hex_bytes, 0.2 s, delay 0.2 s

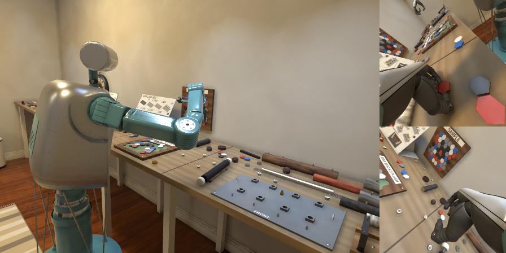R 64 257 1126, 2 100 4, 40 -4 91, 23, tips 17 21 106, 16 73 107, 6 44 74. L -600 449 1567, 4 100 -1, -94 4 34, 16, tips 17 -25 106, 17 -67 107, 6 -44 70. Base. Camera 446, 1 22 97, 100 -5 0

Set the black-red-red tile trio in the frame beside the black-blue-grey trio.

800800800800800800C1C8008008008008008008008008008007FC794800800800FEF8008008008008008008007FF7E8800800800
